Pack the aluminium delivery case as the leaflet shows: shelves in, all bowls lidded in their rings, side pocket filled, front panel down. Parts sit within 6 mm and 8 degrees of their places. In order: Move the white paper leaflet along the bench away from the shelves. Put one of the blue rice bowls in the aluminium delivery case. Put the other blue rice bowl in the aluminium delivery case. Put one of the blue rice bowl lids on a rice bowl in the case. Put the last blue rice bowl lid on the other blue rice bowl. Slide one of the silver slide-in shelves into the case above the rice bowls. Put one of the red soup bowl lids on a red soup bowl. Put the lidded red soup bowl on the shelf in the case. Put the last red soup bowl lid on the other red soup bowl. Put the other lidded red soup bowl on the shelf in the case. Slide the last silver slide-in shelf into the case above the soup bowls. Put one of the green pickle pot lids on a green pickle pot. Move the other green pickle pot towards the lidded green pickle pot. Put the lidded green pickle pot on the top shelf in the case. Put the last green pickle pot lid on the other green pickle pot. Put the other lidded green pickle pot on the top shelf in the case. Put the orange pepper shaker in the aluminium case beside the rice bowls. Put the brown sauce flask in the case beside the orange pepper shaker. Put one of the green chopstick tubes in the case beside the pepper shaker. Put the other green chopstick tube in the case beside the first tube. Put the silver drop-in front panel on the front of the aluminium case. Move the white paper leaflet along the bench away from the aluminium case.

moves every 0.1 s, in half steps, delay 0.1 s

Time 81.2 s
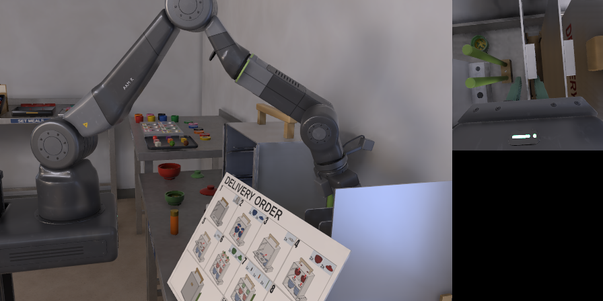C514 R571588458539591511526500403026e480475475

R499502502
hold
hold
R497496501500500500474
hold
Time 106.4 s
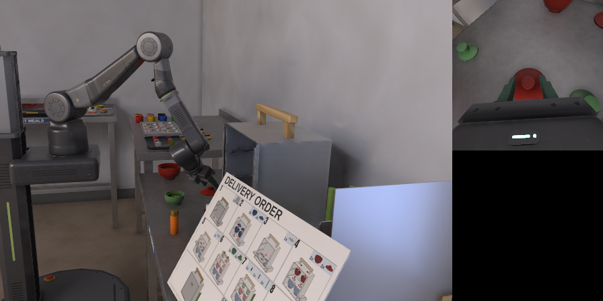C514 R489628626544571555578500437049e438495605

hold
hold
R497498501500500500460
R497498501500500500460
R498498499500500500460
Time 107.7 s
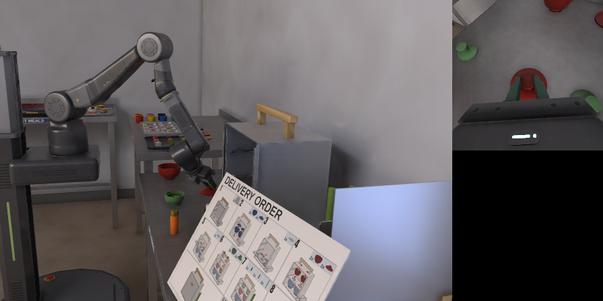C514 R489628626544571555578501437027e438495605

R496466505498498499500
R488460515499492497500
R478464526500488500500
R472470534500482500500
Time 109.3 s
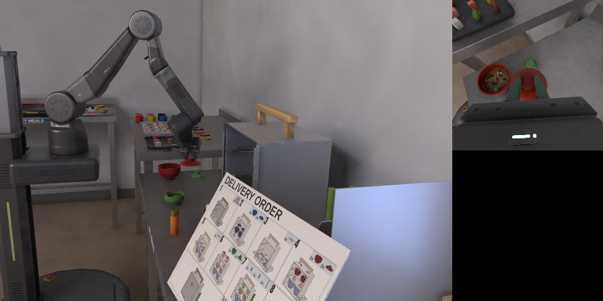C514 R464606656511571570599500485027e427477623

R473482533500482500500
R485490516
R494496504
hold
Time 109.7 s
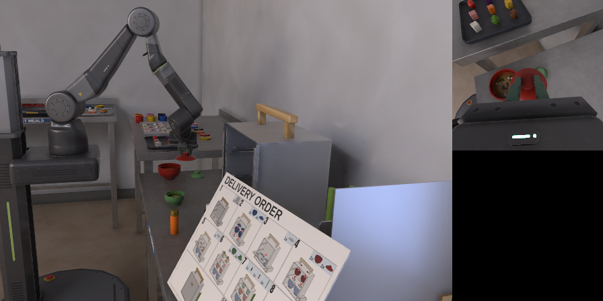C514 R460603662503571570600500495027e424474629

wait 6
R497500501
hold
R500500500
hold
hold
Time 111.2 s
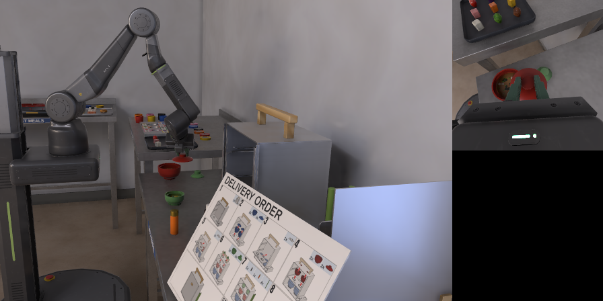C514 R455606663503571570600500495027e424474629

R449524515
R451522516
R456520514
R463516512500498500500
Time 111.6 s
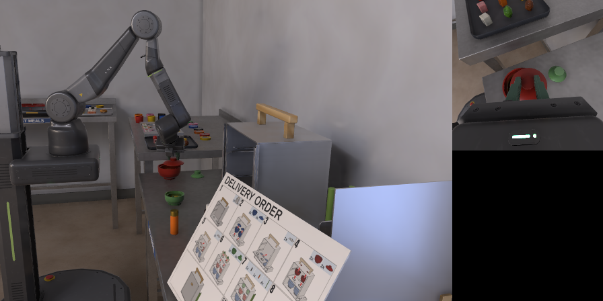C514 R445611666503571570600500495027e426476630

R478514507
R491514501
R498514499
R500512500
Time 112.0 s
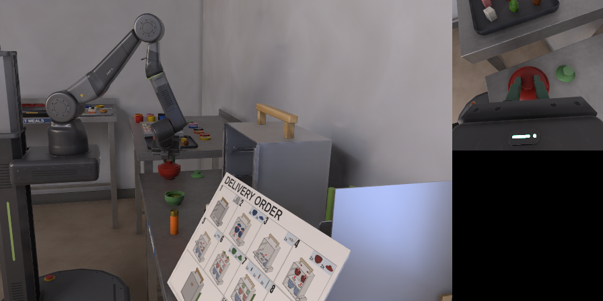C514 R442615667503571571600500496027e429479631

hold
R498502499
hold
hold
R497500501501500498513
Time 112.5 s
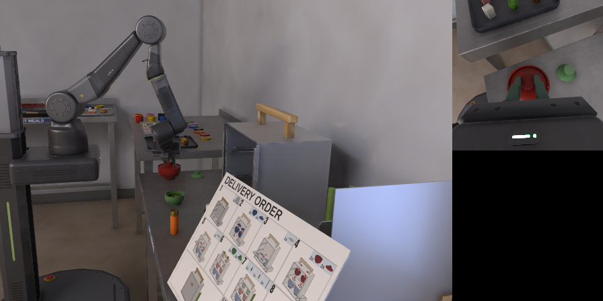C514 R442616667503571571600500496027e430480631

hold
hold
hold
hold
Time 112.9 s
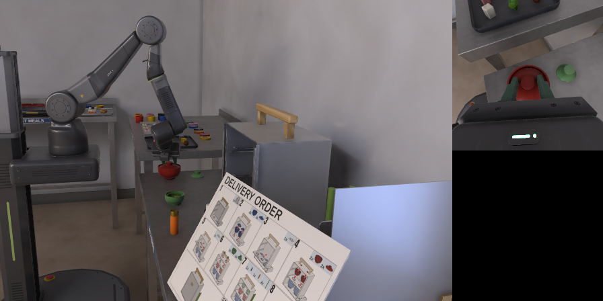C514 R442616667503570571600500496040e430481631

hold
R499484491500500500540
R498470482500500500540
R496468477507504498540
R493476474514506497530
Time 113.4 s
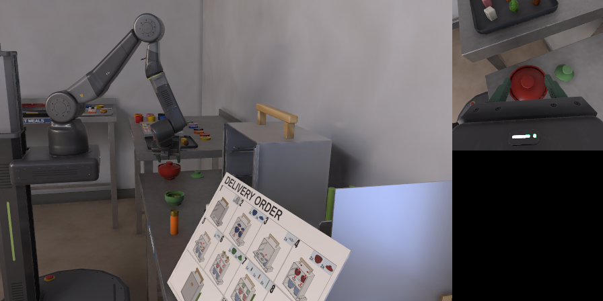C514 R441613666503570571600500496080e428478629

R492488471520508497500
R491496473525510496500
R493500474525510496500
R491502473527510497500
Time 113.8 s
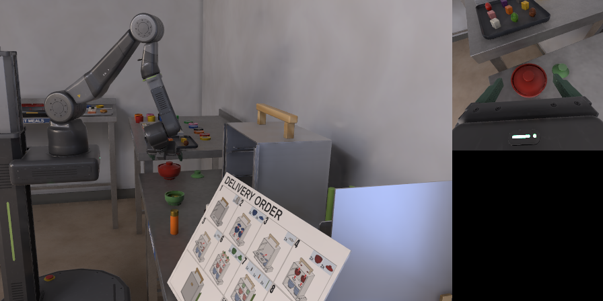C514 R440610660509560580599499490110e430481618

R489502472527510495500
R489502472527510495500
R490502475525510496500
R492502476523510496500
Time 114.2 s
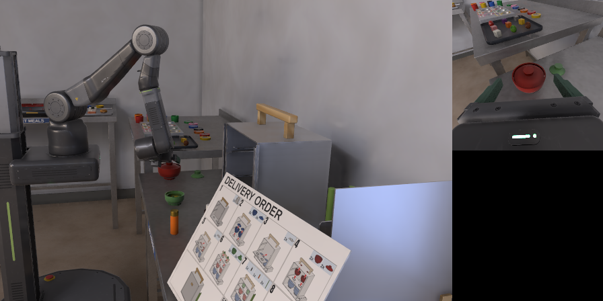C514 R439610654517542589598499482110e435491603

R491500479520508497500
R492500482518506498500
hold
R498498499503500499500
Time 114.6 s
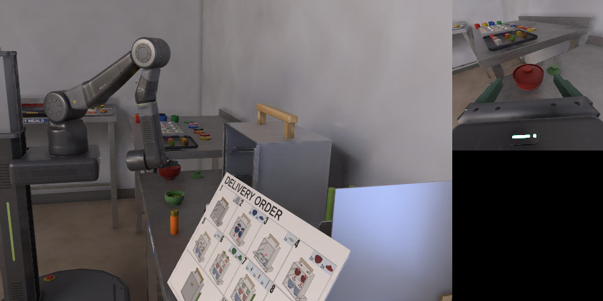C514 R437611649524527593597500475110e437501592

R497498501501500498500
R497500501
hold
hold
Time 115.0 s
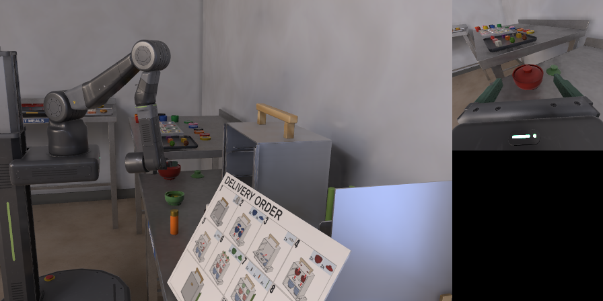C514 R437611648524526594597500475110e437502591

hold
R502508518
R506520534
R510528547
R511530551
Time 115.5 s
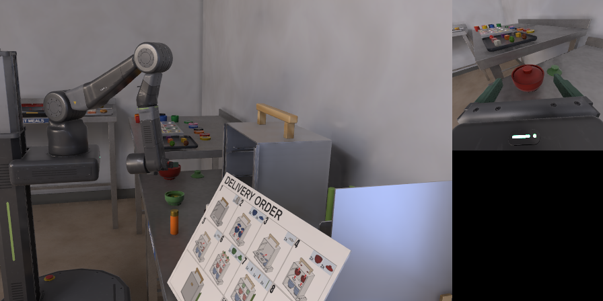C514 R438613652524526594597500475110e439505593

R510530553
R509528550
R508524546
R508518541
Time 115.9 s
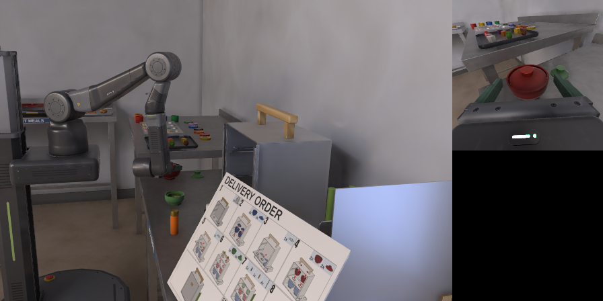C514 R441620663524526594597500475110e446512603

R507512533
R504508523
R501504513
hold
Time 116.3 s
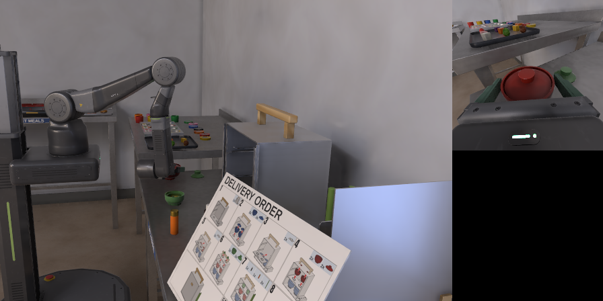C514 R443623670524526594597500475110e449516610

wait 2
R498498499500500500460
R498498499500500500460
R497500501500500500460
R497500501
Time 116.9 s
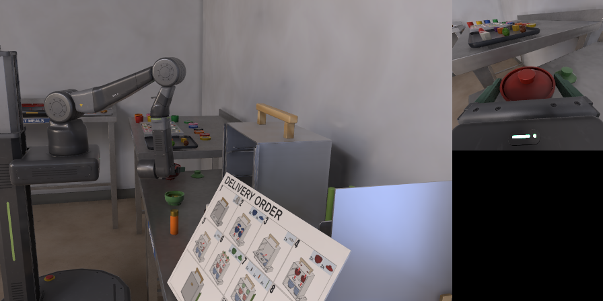C514 R443623670524526594597500475110e449516611

hold
R498498499500500500460
R498498499500500500490
R497498501500500500490
R499498502500500500490
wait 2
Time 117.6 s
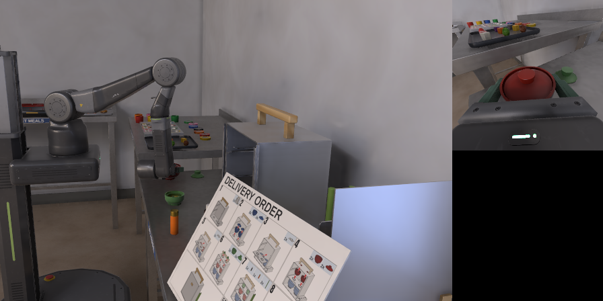C514 R443623671524526594597500475099e449516611

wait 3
R498480499
R500462494500502500500
R508462478500504500500
R515470461500508500500
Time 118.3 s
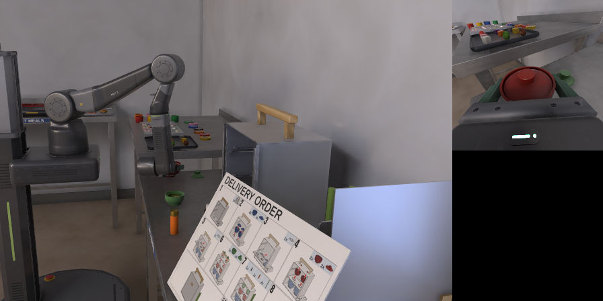C514 R443620670525526593597500474099e448512611

R520478452500510500500
R523482449500512500500
R524486447500512500500
R523486445501512498500
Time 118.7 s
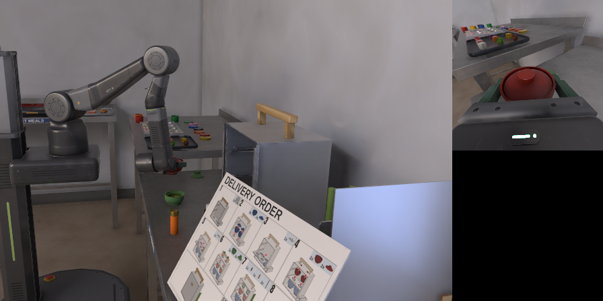C514 R447615660531526591595501467099e443506602

R527484440501512498500
R528482436500514500500
R528482438500514500500
R527484440500512500500
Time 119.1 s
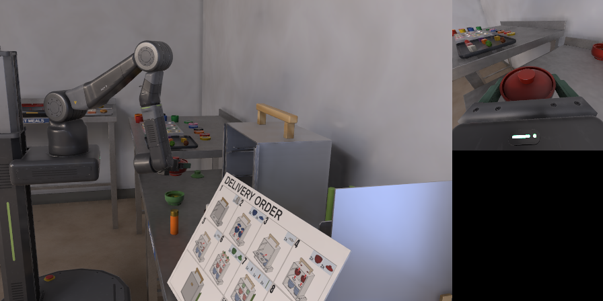C514 R454612647540526588591500459099e438502592

R528484436500514500500
R530482432498514499500
R526482437498514499500
R524482443500514500500
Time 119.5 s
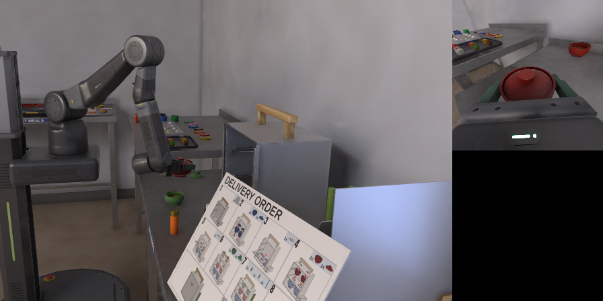C514 R460608632548526583586500450099e431498584

R525484445501512498500
R526484443501512498500
R527484440500512500500
R526482437500514500500
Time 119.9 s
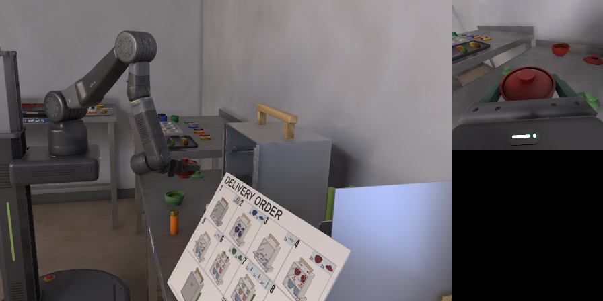C514 R466605619556526579581500442099e426496579

R526482437500514500500
R525484439500514500500
R526484441500512500500
R526484443500512500500
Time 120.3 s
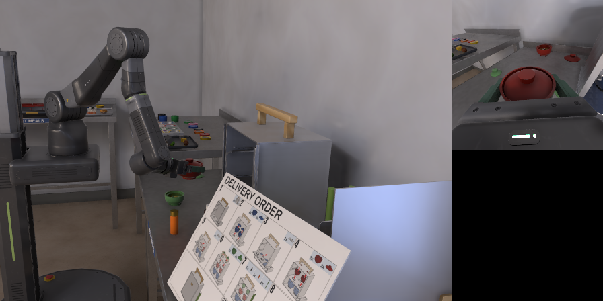C514 R472602605564526573575500434099e421493574

R523484445500512500500
R523484445499512497500
R523484445499512497500
R524484443500514500500
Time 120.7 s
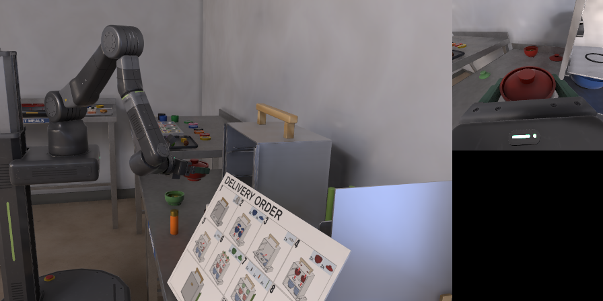C514 R478599593570526567569500428099e418492571

R526484437500514500500
R527482433500514500500
R526482437500514500500
R524484443500512500500
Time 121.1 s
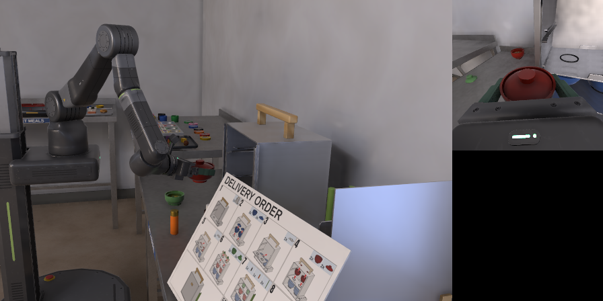C514 R484596579576526559561500421099e415492568

R521484444500512500500
R520484448500512500500
R519486454499510497500
R517488461499508497500
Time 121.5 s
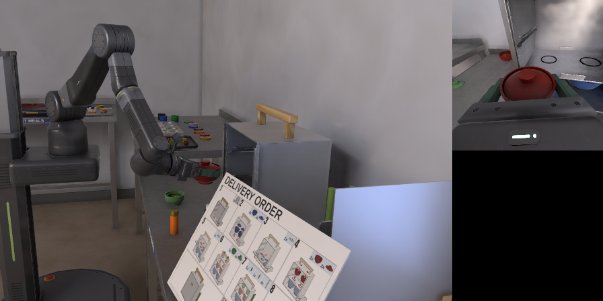C514 R489593566581526552554501416099e413492565

R508492478500506500500
hold
hold
hold
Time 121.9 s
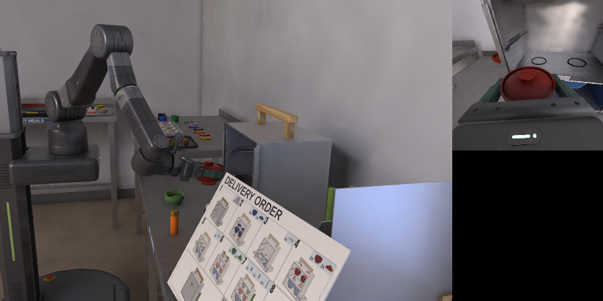C514 R492592561583526549550500414099e412492564

hold
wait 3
R514498507
R534500513
R548502516
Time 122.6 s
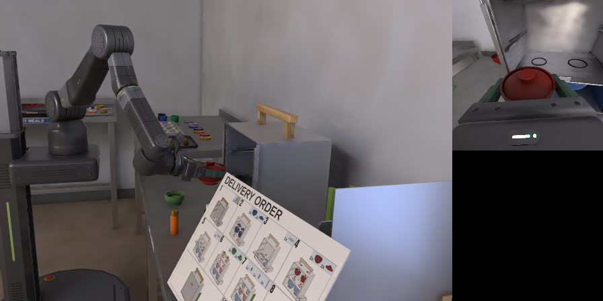C514 R494592562583526549551500414099e413493565

R552500515
R554498516
R554498516
R553498518
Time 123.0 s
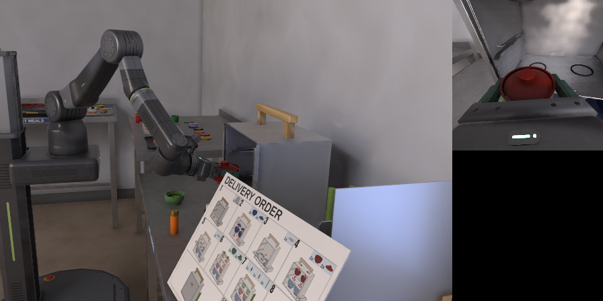C514 R506592565583526549551500414099e418496568

R553498518
R554498516
R554498516
R552498515
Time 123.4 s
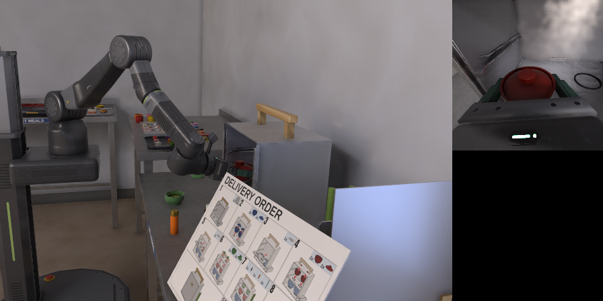C514 R519593568583526549551500414099e424500572

R551496517
R551498517
R551498517
R546496515
